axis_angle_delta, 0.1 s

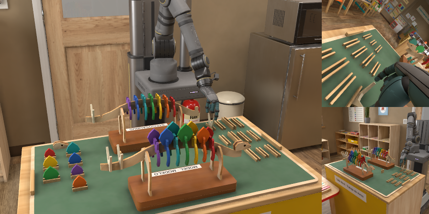R 417 86 73, 0 0 -100, 100 0 0, 44, tips 13 1 105, 13 77 106, 5 36 62. Base. Camera 1583 -530 653, -87 30 -39, 32 95 0

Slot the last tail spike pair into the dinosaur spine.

position: 0.0 -0.1 -1.4; rotation: 0.79 -0.40 -0.47 0.1; gripper: 3.8; thumb: 0.0 0.3 0.0; index: 0.0 -0.4 0.0; middle: 0.0 0.0 0.0
base: 0.0 0.0 0.0
